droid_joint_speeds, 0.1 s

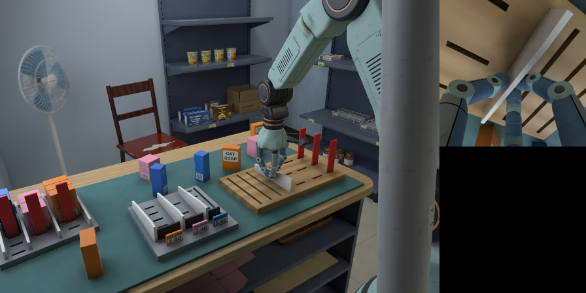R joints 10 19 111 2 41 -98, 428 -76 915, 1 0 -100, 6 100 0, 4, tips 0 -13 147, 8 5 146, -6 5 147. Torso joints 246. Base. Camera -195 536 1378, 76 -52 -40, -57 -82 -3

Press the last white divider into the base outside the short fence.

[0.00, 0.00, 0.00, 0.00, 0.00, 0.00, 0.79, 0.000, 0.081, -0.074, -0.082, -0.051, -0.100, 0.086, -0.055, -0.116, 0.000, 0.000, 0.000, 0.00]
